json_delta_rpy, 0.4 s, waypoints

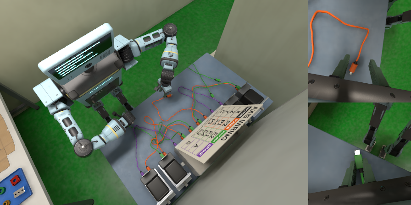R 282 -52 19, -40 -31 -86, -62 79 0, 17. L 333 326 95, -3 -17 -99, -99 17 0, 48. Base. Camera 801 -58 1198, -37 23 -90, 65 76 -7

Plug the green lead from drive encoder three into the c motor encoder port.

{"right": {"position": {"x": 23.2, "y": 0.9, "z": 26.1}, "rotation": {"roll": 0.0, "pitch": 0.0, "yaw": -8.8}, "grip": 0.00}, "left": {"position": {"x": 0.0, "y": 0.1, "z": 0.0}, "rotation": {"roll": -0.1, "pitch": 0.1, "yaw": 0.0}}, "base": {"forward": 0.0, "left": 0.1, "turn_left": 0.0}}
